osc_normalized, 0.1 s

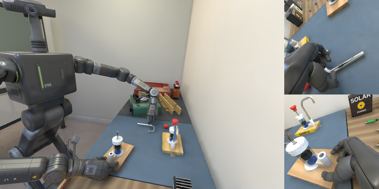R 467 -70 829, -2 85 -53, 100 2 1, 33, tips 16 14 125, 15 81 125, 6 44 74, -10 40 66, -22 40 60. L 518 341 827, 0 0 -100, -23 97 0, 14, tips 17 -26 106, 17 -67 108, 6 -43 74, -10 -41 66, -21 -39 59. Base. Camera 767 -464 1327, -35 88 -32, 92 38 4

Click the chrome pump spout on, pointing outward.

[0.000, 0.000, 0.000, 0.000, 0.000, 0.000, 0.32, 0.000, 0.000, 0.000, 0.000, 0.000, 0.000, 0.000, 0.000, 0.000, 0.000, 0.000, 0.000, 0.000, 0.000, 0.000, 0.000, -0.001, -0.043, 0.000, 0.000, 0.000, 0.70, 0.000, 0.000, 0.000, 0.000, 0.000, 0.000, 0.000, 0.000, 0.000, 0.000, 0.000, 0.000, 0.000, 0.000, 0.000, 0.000, 0.000, 0.000]
